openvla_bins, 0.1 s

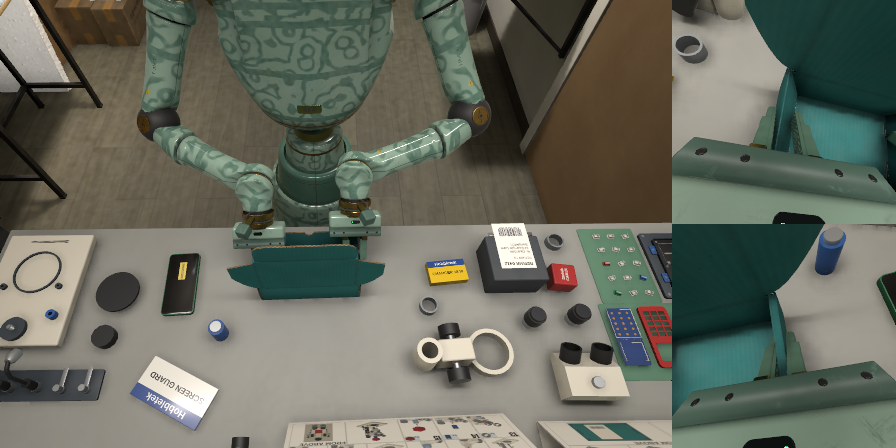R -166 116 956, 2 95 30, -100 3 -3, 8. L 41 91 950, 1 96 28, -100 2 -4, 23. Base. Camera 1683, 0 -52 -85

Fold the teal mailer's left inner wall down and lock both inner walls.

128 128 128 128 128 128 11 128 133 131 128 128 127 47 128 128 128
